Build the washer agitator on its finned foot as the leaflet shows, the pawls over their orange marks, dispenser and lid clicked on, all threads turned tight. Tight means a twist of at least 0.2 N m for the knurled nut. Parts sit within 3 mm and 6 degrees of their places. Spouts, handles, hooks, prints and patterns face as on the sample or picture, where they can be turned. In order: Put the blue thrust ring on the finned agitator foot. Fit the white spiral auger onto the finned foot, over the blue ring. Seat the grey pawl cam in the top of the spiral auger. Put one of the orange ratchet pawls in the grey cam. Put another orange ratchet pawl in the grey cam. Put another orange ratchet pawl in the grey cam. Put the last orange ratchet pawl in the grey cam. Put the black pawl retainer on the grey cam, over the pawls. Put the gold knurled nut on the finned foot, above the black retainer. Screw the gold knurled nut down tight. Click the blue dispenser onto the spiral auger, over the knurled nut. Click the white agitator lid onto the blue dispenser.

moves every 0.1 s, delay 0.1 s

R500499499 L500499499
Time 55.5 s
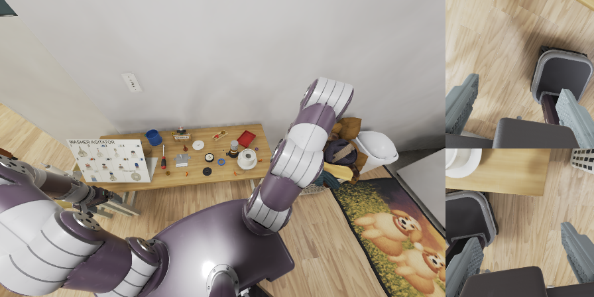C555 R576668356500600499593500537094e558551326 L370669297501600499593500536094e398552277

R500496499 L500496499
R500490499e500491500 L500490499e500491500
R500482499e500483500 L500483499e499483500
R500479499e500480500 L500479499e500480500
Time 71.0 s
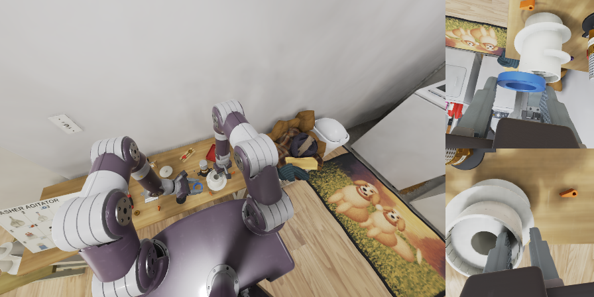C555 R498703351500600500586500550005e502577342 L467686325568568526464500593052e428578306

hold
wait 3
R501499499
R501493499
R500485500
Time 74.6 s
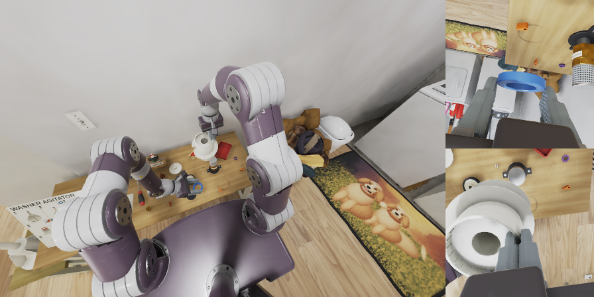C555 R486633365501600500592499539005e509537313 L467686325568568526464500593052e425578305

B500546499
B500550499
B500553500
B500556500
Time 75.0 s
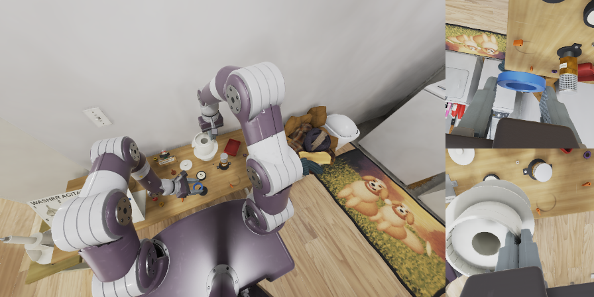C555 R486633365501600500592499539005e509537312 L467686325568568526464500593052e425578305

B500558499
B500561499
B501563500
B501566500
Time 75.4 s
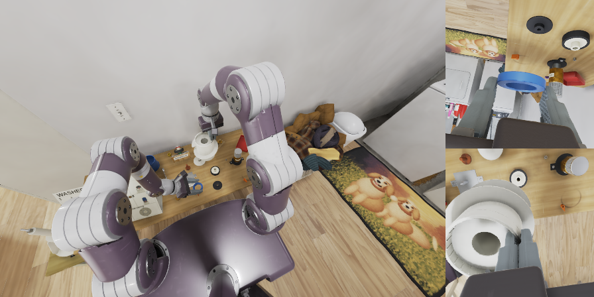C555 R486633365501600500592499539005e508537313 L467686325568568526464500593052e424578305

B500568499
B500569499
B500570499
B500572499
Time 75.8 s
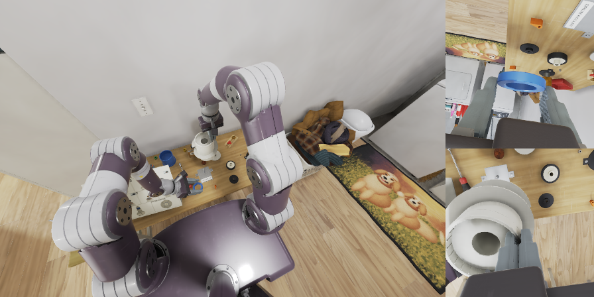C555 R487633365501600501592499539005e509537312 L467686325568568526464500593052e424578305

B501573499
B501573500
B500573500
B500573499
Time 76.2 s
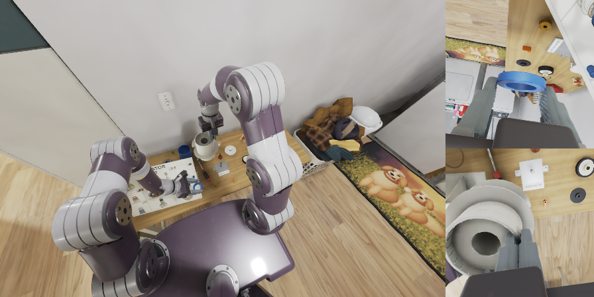C555 R487633365501600500592499539005e509537312 L467686325568568526464500593052e424578305

B501573499
B500572499
B500572499
B500571499
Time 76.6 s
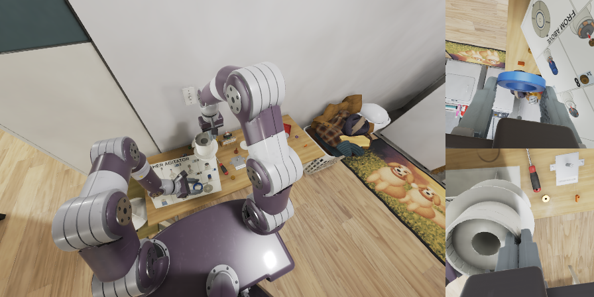C555 R487633365501600500592499539005e509537312 L467686325568568526464500593052e424578305

R500497498499500502500 B501569500
B501567500
B500566499
B500564499
